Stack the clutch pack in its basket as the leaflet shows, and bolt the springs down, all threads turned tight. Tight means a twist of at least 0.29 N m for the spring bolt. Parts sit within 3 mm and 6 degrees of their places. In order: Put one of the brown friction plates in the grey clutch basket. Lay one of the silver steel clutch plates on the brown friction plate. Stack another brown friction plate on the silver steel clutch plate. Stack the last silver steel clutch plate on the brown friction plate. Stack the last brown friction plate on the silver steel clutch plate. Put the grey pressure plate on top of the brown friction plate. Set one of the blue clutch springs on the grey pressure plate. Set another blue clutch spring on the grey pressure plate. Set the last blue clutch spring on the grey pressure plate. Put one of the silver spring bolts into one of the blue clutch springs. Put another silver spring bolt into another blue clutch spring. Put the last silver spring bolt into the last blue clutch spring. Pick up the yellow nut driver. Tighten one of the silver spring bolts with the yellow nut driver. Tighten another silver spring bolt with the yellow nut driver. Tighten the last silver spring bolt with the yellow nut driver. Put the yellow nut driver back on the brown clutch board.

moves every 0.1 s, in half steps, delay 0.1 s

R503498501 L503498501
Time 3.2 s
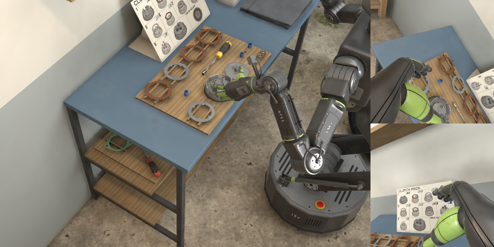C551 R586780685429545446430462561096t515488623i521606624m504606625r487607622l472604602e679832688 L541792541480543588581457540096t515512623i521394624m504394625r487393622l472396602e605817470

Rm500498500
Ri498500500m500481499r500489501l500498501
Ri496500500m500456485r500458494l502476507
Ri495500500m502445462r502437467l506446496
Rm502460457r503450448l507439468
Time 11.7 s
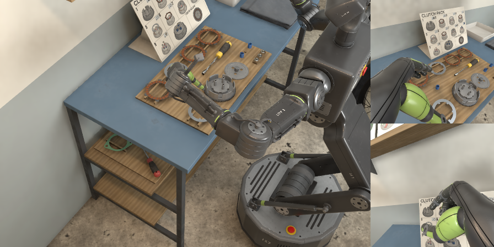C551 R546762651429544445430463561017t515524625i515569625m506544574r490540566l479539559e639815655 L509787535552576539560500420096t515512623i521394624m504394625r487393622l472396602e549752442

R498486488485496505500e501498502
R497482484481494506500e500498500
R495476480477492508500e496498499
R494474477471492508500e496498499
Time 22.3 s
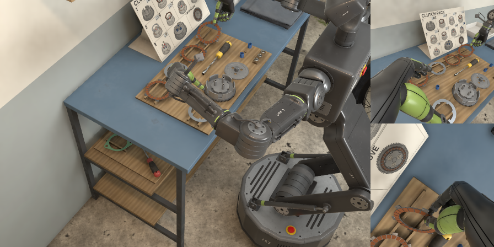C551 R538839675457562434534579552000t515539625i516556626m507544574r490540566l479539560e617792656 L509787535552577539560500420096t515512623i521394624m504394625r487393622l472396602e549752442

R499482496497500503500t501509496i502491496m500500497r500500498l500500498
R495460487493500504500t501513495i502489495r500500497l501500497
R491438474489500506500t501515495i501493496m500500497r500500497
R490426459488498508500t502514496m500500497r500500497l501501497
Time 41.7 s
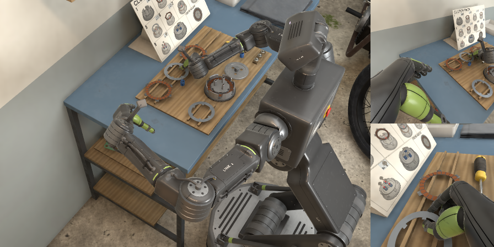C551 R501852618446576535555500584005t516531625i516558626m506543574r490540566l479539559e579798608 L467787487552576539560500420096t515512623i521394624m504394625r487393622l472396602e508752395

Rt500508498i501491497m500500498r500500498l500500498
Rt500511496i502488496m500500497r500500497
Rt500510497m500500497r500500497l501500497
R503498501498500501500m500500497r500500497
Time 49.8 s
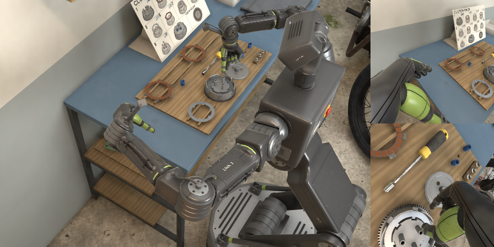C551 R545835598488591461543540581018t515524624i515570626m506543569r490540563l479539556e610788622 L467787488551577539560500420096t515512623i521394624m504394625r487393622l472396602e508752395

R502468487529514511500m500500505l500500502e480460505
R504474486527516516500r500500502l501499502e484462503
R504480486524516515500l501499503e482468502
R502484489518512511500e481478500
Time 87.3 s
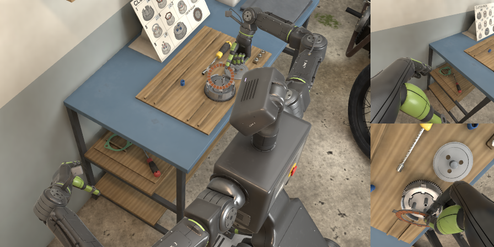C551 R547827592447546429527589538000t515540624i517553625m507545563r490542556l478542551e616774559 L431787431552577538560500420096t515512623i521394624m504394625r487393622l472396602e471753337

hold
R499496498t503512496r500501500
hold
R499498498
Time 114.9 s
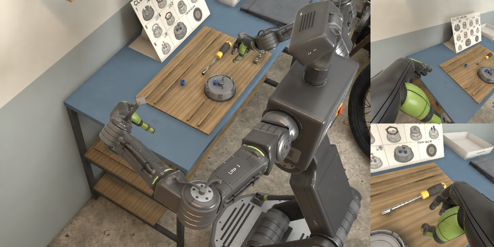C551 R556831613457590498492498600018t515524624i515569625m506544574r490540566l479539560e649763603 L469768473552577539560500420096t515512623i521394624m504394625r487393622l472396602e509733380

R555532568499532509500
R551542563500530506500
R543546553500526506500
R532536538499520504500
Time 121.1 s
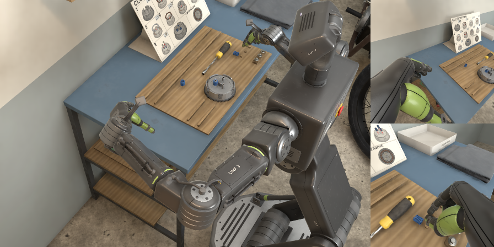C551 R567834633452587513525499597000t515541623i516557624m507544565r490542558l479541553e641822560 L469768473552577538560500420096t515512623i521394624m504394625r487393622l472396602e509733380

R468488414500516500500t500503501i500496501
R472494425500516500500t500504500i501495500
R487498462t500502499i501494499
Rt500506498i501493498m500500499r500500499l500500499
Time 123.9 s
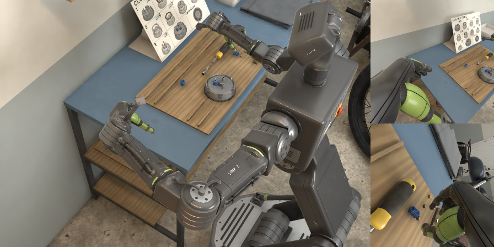C551 R560843638544587476547500588017t515524624i515570625m506544574r490540566l479539559e587804580 L469768473552577539560500420096t515512623i521394624m504394625r487393622l472396602e509734379

R502506506497500492500
R503500501499500496500
hold
hold
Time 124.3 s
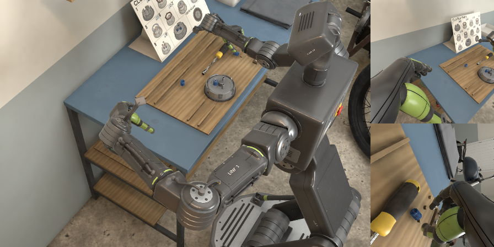C551 R561844639548584474548500588017t515524624i515570625m506544574r490540566l479539559e585801581 L469768473552577539560500420096t515512623i521394624m504394625r487393622l472396602e509734379

R503512501501498502500
R501524502501496502500
R499532503
R499532503501498502500t500504500i499496500
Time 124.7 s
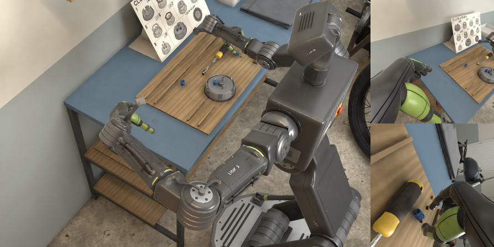C551 R560847639548584475546500589017t515524624i515570625m506544574r490540566l479539559e585802580 L469768473552576539560500420096t515512623i521394624m504394625r487393622l472396602e509734379

R499526503
R501516502i500496500
R501506502t500503500i501495500
Ri501495500
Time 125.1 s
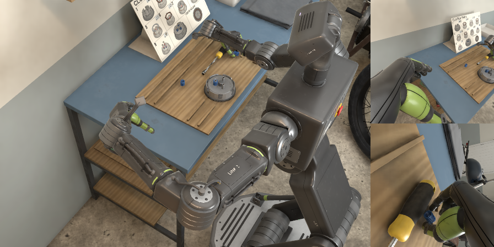C551 R560852640548584475546500589012t514528624i515566626m506544574r490540566l479539559e583801580 L469768473552576539560500420096t515512623i521394624m504394625r487393622l472396602e509734379

Rt501504500i501494500
Ri501493499
Rt500503500i501492499
Rt500503500i501491499
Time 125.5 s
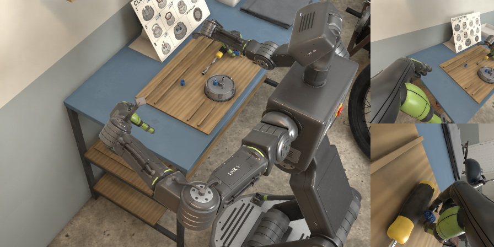C551 R560852640548584476546499589008t515531624i515564626m506544574r490540566l479539559e583801580 L469768473552576539560500420096t515512623i521394624m504394625r487393622l472396602e509733380

Rt500504500
Rt501500500i501494499
Rt501504499i502490497m500500499r500500499
Rt501508497i502486495m500500497r500500497l500500497
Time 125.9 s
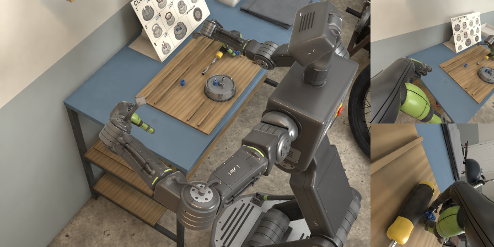C551 R560852640548584476546499589006t515532624i515563627m506544574r490540566l479539559e583801580 L469768473552577539560500420096t515512623i521394624m504394625r487393622l472396602e509733380

hold
R501500496t500509497i502487496m500500497r500500497l501500497
R502492495t500508498m500500497r500500497l501501498
R505478496i502488497m500500497r500500497l501501498
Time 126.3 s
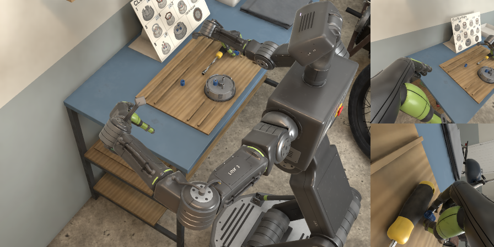C551 R560852640548584476546500589005t515532624i515560626m506544571r490540563l479539556e583802580 L469768473552577539560500420096t515512623i521394624m504394625r487393622l472396602e509733379

R508462499t501506499i501492498m500500497r500500497l500500498
R509440497t501505499i501494499m500500497r500501498l500500498
R509424495500498500500t501506499e505500502
R506426492498496505500m500499500l500501500e488512479
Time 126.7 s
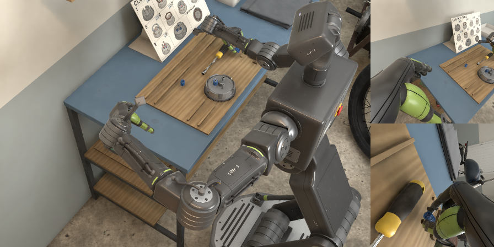C551 R561842639548585476545500589006t515531625i516560626m507544567r491541559l479540554e586803580 L469768473552577539560500420096t515512623i521394624m504394625r487393622l472396602e509733379

R506440485498494511500t501508498m500500501l500500501e479522463
R505464477495490516500t501509498i501493498e493528462
R501480472495484523500t501510497i501492497m500500499r499501499l500500499e510530469
R500492470495482527500t501510497i501491497m500500498e519534470
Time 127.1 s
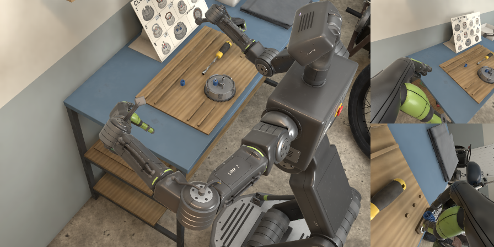C551 R560831635540589477539506592005t515532625i516560627m507544567r490541559l479540554e585809573 L468768473552576539560500420096t515512623i521394624m504394625r487393622l472396602e509733379

R498496469493480530500t501510497i501490497m500500497r500501498l500501498
R498496469494480532500r500501498
R498496469494480532500m500501498r500501498
R498498469494480532500m500501498l500501499
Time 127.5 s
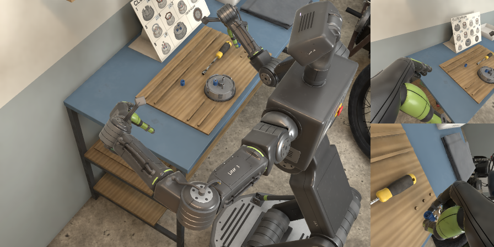C551 R559831629522595478522517596005t515532624i515560626m507544565r490542557l478541552e590816566 L469768473552576539560500420096t515512623i521394624m504394625r487393622l472396602e509733379

R496498470494480532500
R496498470493480530500
R498498469493480530500t501508498i502491497
R498500469494480532500t500505499i501493498m500499501r500500501l501499501
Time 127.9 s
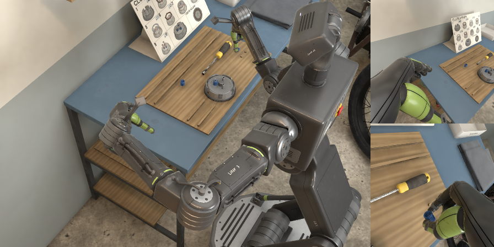C551 R557831622504597476502524597006t515532624i515560626m507545563r490543556l478542551e594821559 L469768473552576539560500420096t515512623i521394624m504394625r487393622l472396602e509733379

R498500469494482532500i501494498m500499503r500499502l501499502e528520476
R498498469494482532500m500499504r500499503l501499502e546518486
R498498471494480532500t501507498l500499502e557518493
R497500472494480532500e559516494
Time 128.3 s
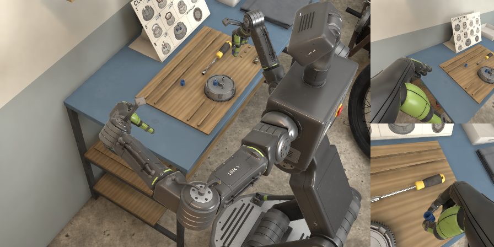C551 R555830615485594471482526595006t515531625i516560626m507544566r490542559l479541553e602825555 L469768473552576539560500420096t515512623i521394624m504394625r487393622l472396602e509733380

R497500472494480532500t501509498i501493498e561514494
R497498472494480532500i501491498m500500499r500500499l501500499e563512493
R497500472494480532500t501509497i501490497m500500498e564510491
R497502472494480532500t501510497i502489497r500501498l500501498e566506490
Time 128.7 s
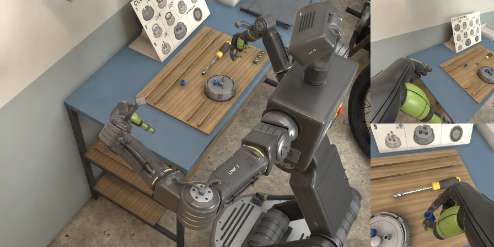C551 R553830609470589465465524590005t515532624i515561626m507544567r490542559l478540554e612827554 L469768473552576539560500420096t515512623i521394624m504394625r487393622l472396602e509733380

R496500470495480534500m500501498r500501498e553506482
R496502470495480534500t501509498m500501498e540506476
R496504470492480532500r500501498l500501499e543504477
R497508472492480532500e536502477
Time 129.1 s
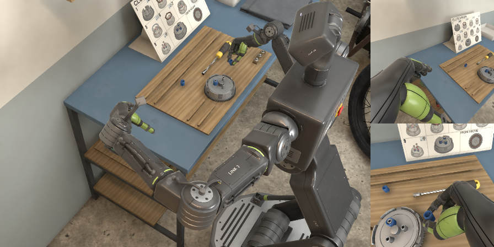C551 R551831601455577455444515582006t515532624i516560626m507545564r490543557l478541552e626828550 L469768473552576539560500420096t515512623i521394624m504394625r487393622l472396602e509733380

R497510472494480532500i501491497e533502478
R497510473496482531500i501490497e534500482
R498510475495482527500i501491497e524500483
R498506482494488521500t501508498i501492498r500500501l501499500e508502487
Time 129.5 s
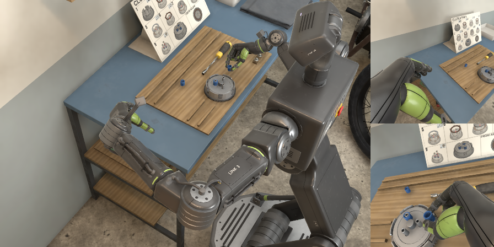C551 R549832594446563444431504572006t515532625i516560626m507545563r490543556l478542551e633828546 L469768473552576539560500420096t515512623i521394624m504394625r487393622l472396602e509733380

R499504490496492514500t501506499i500495499m500499501r500499502l501499501e501502489
R502502495m500499503r500499503l501499502
Rt501506498i501494498l500499503
R502498499m499500503r500499502
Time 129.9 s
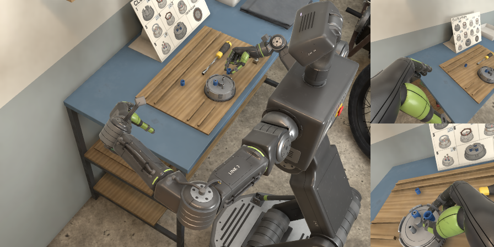C551 R549833592444557440427500568005t515532625i515561627m507544565r490542558l479541553e633828544 L469768473552577539560500420096t515512623i521394624m504394625r487393622l472396602e509733380

R502498499501500502500
hold
hold
R497502497
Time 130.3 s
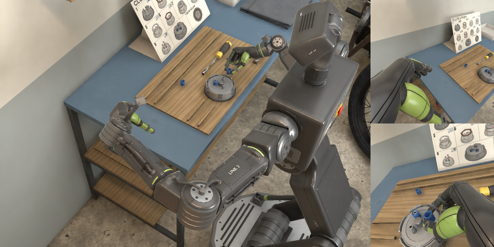C551 R549833592444557440427499568005t516532624i516560626m506544567r490541560l478540554e633828544 L469768473552576539560500420096t515512623i521394624m504394625r487393622l472396602e509733380

R489504493e508498506
R481506488e514496510
R480508486e505498502
R486512490
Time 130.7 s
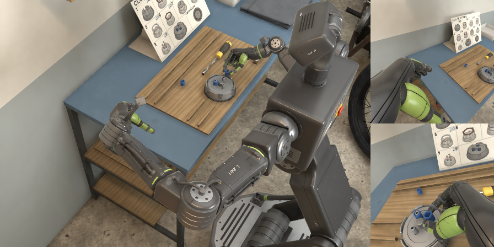C551 R546834590444557440427499568005t516532624i516560626m506544567r490541560l478540554e634828545 L469768473552576539560500420096t515512623i521394624m504394625r487393622l472396602e509733380

R492514494
R497510499
R500506500
hold
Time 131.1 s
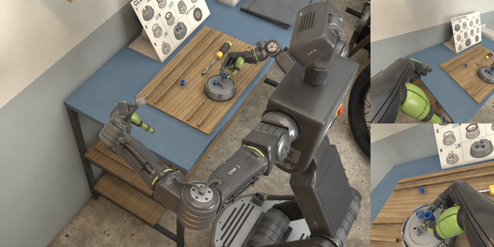C551 R544837589444557440427499568005t516532624i516560626m506544567r490541560l478540554e634828544 L469768473552576539560500420096t515512623i521394624m504394625r487393622l472396602e509733380

hold
hold
R503506501
R503512501
R504514499
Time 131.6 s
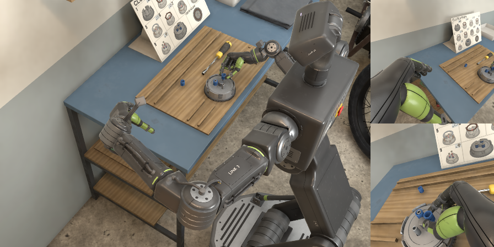C551 R543838589444557440427499568005t516532624i516560626m506544567r490541560l478540554e634829543 L469768473552576539560500420096t515512623i521394624m504394625r487393622l472396602e509733380

R504512499t500505499i500495499
R502508499t500502500i500498500
Rt500499500i500501500
Rt500497500i500503500
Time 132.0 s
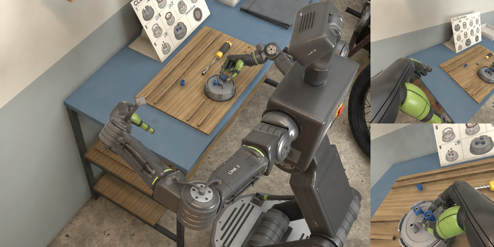C551 R544841588444557440427499568006t515531624i515561627m506544567r490541560l478540554e634829543 L469768473552576539560500420096t515512623i521394624m504394625r487393622l472396602e509733380

Rt500495499i499505499
Rt500493500i499508499m500500502r500500502l500500502
Rt500497500i500505499m500499504r500500503l501499504
Ri500502500m500499505r499501503
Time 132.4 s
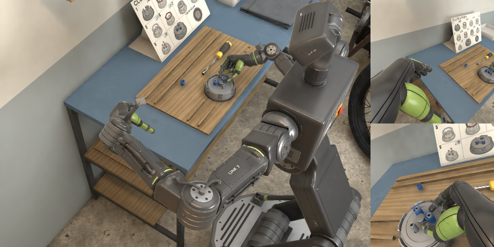C551 R544841588444557440427499568013t515527624i515566626m506544568r490541560l478540555e634829543 L469768473552576539560500420096t515512623i521394624m504394625r487393622l472396602e509733380

Rt500501500i500499500r500500502l501499503
Rm500500502r500500502
Rm500501502l500500501
Rr500499501
Rr500499501
R503496501
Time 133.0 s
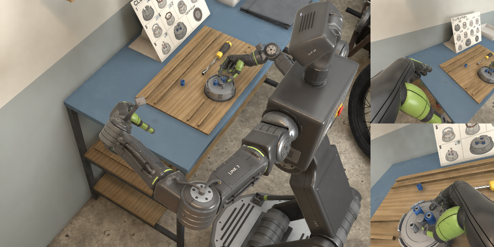C551 R544841589444557440427499568015t515526624i515568626m506544574r490541565l479539559e634829543 L469768473552576539560500420096t515512623i521394624m504394625r487393622l472396602e509733380

R503486501r500500501
R503474501r500500501
R498458501501500497500
R489448499502502495500t500498500i500502500
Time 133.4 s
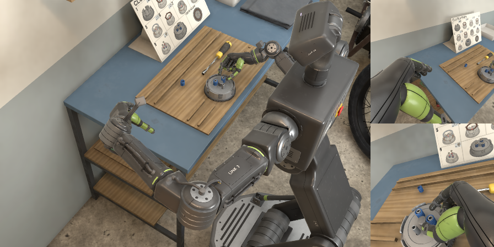C551 R543835589444558441427500568015t515526624i515568626m506544574r490540566l479539559e634828544 L469768473552576539560500420096t515512623i521394624m504394625r487393622l472396602e509733380

R468456500507508489500
R449472499513512483500
R434486497518514477500
R428496499519516475500e441498525
